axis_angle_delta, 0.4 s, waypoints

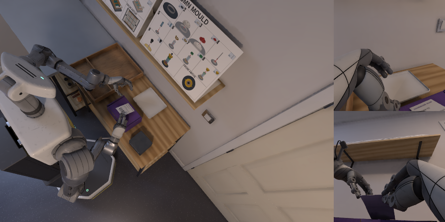R 411 -32 124, 76 64 -12, 32 -21 92, 0, tips 18 45 134, 25 56 135, 7 58 135, -11 47 60. L 529 85 163, 17 -62 -77, -96 6 -26, 61, tips 12 -12 134, 26 -89 135, 7 -90 136, -11 -43 71. Base. Camera 127 -466 1400, 39 20 -90, 75 -63 19

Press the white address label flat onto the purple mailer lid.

right position: -0.1 0.1 -0.2; rotation: 0.02 1.00 0.00 5.2; gripper: 0.0; thumb: 0.1 2.0 -0.9; index: -0.3 -1.1 -0.5; middle: -0.1 -0.6 -0.3; ring: 0.0 0.0 0.0
left position: -0.1 -2.3 -0.8; thumb: 0.0 0.0 0.0; index: 0.0 0.0 0.0; middle: 0.0 -0.1 0.0; ring: 0.0 0.0 0.0
base: 0.0 0.0 0.0
